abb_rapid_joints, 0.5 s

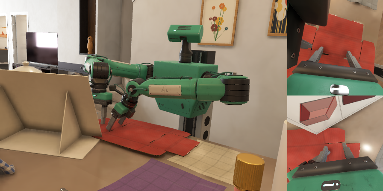R joints 100 14 -94 77 -83 88 -134, 660 4 972, 6 3 -100, 30 -95 -1, 50. L joints 99 35 -99 106 100 -55 -5, 575 22 941, 11 -49 -87, -96 -27 3, 80. Torso joints 549. Base. Camera 1220 814 1286, -70 -68 -20, -70 71 6
T_ROB_R: MoveAbsJ [99.6,13.5,-93.5,77.1,-83.3,87.7,-134.1], vmax, fine, tool0;
T_ROB_R: g_MoveTo 50.0;
T_ROB_L: MoveAbsJ [98.9,35.0,-99.0,106.2,100.0,-54.6,-5.0], vmax, fine, tool0;
T_ROB_L: g_MoveTo 79.7;
Set_torso [549.2];
Set_base [0.0,0.0,0.0];

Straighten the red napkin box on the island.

T_ROB_L: MoveAbsJ [98.8,34.9,-99.0,106.1,100.2,-54.6,-5.2], vmax, fine, tool0;
T_ROB_L: g_MoveTo 79.8;
Set_base [0.2,0.0,0.0];
